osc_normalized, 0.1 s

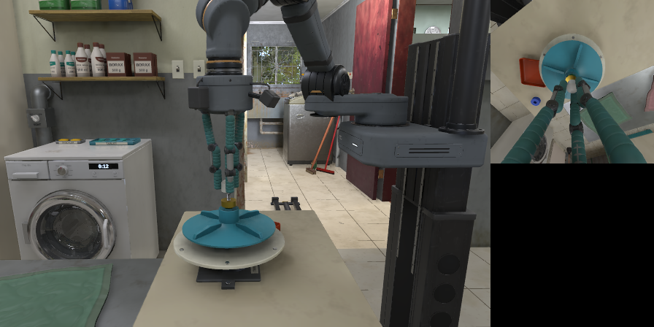R 469 319 170, -1 -1 -100, -26 96 -1, 22. Camera 434 942 350, 0 -98 -22, -100 0 -1

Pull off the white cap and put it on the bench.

[0.008, 0.104, 0.035, -0.002, 0.003, -0.101, 1.00]
